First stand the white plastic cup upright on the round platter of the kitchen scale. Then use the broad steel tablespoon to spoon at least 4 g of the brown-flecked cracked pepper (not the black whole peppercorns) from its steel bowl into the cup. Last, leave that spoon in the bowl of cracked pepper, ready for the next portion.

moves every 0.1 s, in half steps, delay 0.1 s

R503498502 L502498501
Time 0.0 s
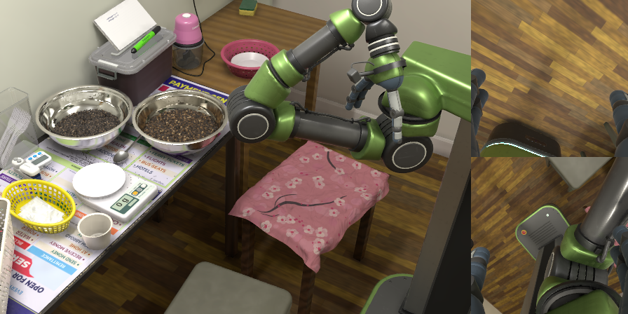C539 R577687514497600493453505588126t500425646i512574647m488574647e512694528 L616851344497600498400498507126t500575645i512426647m488426647e671788422

R503494502 L502494501
R503482502e501484491 L502480501e499480497
R502462501e501466491 L502462501e499462497
R502444501e501448491 L502442501e499446497
R503430502e502436492 L502430501e498440499
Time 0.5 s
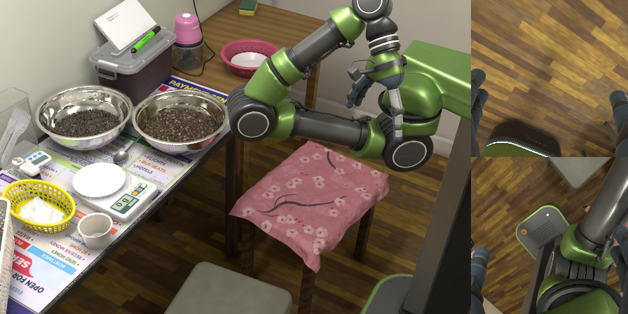C539 R577685514497600493453505588126t500425646i512574647m488574647e512692528 L616849344498600498400498507126t500575645i512426647m488426647e671786422

R503432502e502436492 L502430501e498440499
R503436502e501440491 L502436501e499440497
R502442501e501444491 L502442501e499440497
R502446501e498448492 L500446500e499440497
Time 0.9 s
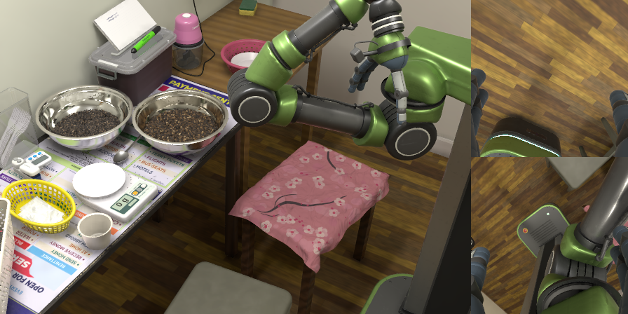C539 R577674514497600493453505588126t500425646i512574647m488574647e513680528 L616837344497600498400498507126t500575645i512426647m488426647e671775423

R503458502e498458492 L500458500e498442496
R503474502 Le498460496
L502488501
hold
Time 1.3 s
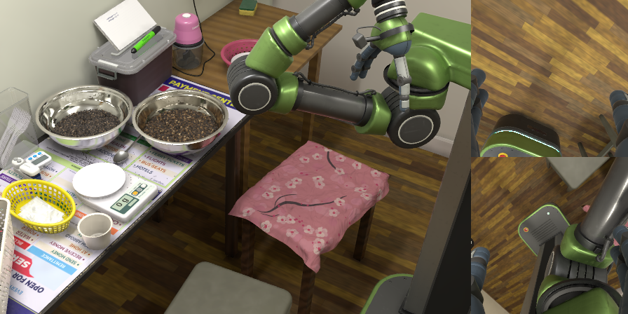C539 R577668514497600493453505588126t500425646i512574647m488574647e512675528 L616832344497600498400498507126t500575645i512426647m488426647e671768422

hold
hold
hold
R498500503501498491500t500506500i500494500m500494500
R492504502501496479500t500512500i500488500m500488500
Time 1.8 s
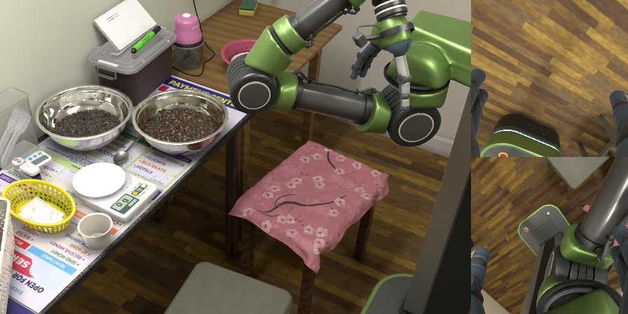C539 R577667514497600493453505588126t500425646i512574647m488574647e512674528 L616831344498600498400498507126t500575645i512426647m488426647e671768422

R483508501502494462500t500511500i500489500m500489500
R474512501503492445500t500502500i500499500m500499500
R467516501503490429500t500514502i500490502m500490502
R460520501503488418500t500503500i500498500m500498500
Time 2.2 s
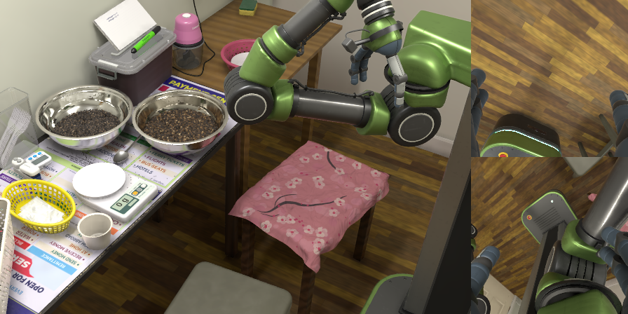C539 R575668514513599494452512587110t500436646i512563647m488563647e510685528 L616831344497600498400498507126t500575645i512426647m488426647e671768422

R457524502503488410500t500515501i500488501m500488501
R457526502502488408500t500496498i500502498m500502498
R460526501505486407500t500506500i500496500m500496500
R460526501505486407500t500493499i500505499m500505499
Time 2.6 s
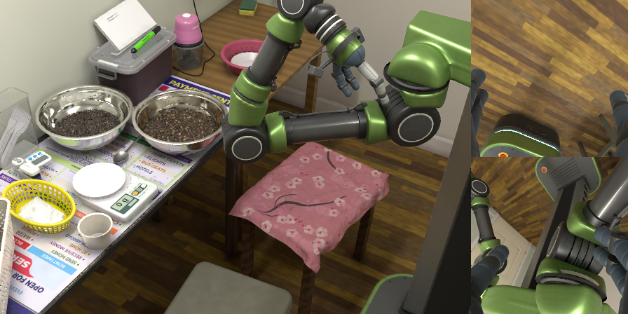C539 R570671514556583498456532584092t500446647i512555648m488555648e510714529 L616831344498600498400498507126t500575645i512426647m488426647e671768422

R461528499505486407500
R461530499503486406500t500494499i500504499m500504499
R458532500502484408500t500497499
R456534499502482408500
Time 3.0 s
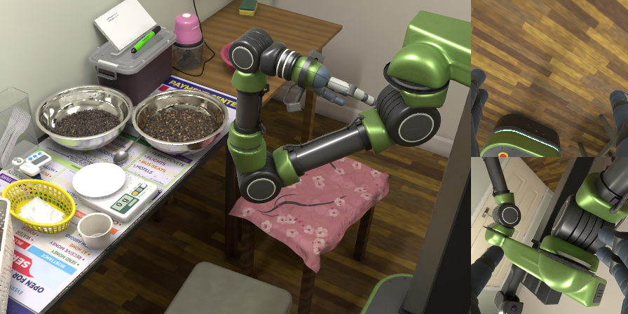C539 R564675514589545505471548582102t500440646i512559647m488559647e520744528 L616831344498600498400498507126t500575645i512426647m488426647e671768422

R453536500501482409500
R452538499499482408500
R452538499499482408500
R452540499499480408500
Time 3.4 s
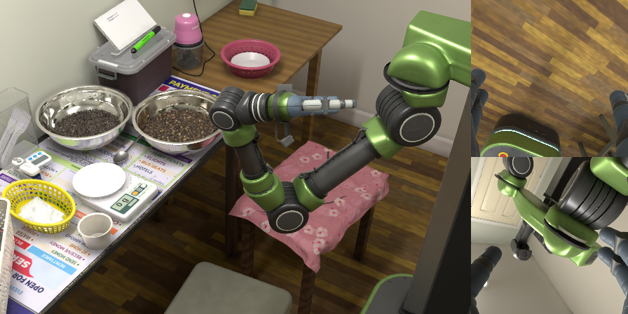C539 R557679514599496515490558581104t500439645i512560647m488560647e539768527 L616831344498600498400498507126t500575645i512426647m488426647e671768422

R451540500499480408500
R449542499499478408500
R444544499499478408500
R442546500498476407500
